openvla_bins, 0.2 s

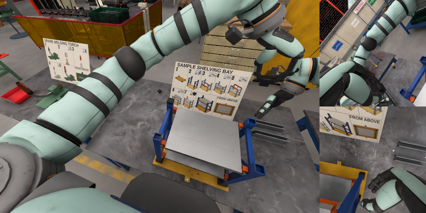R 407 28 474, -74 67 -3, 36 44 82, 24, tips 13 21 105, 18 58 105, 4 58 105. L 274 -73 296, 20 64 75, -85 -27 45, 21, tips 13 -22 104, 18 -56 105, 3 -56 105. Base. Head 19 46. Camera 1393, -3 -63 -78

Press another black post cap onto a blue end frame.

128 128 128 128 128 128 76 128 128 128 128 128 128 128 128 128 148 155 144 128 120 117 20 128 128 128 128 128 128 128 128 128 128 128 128 128 128
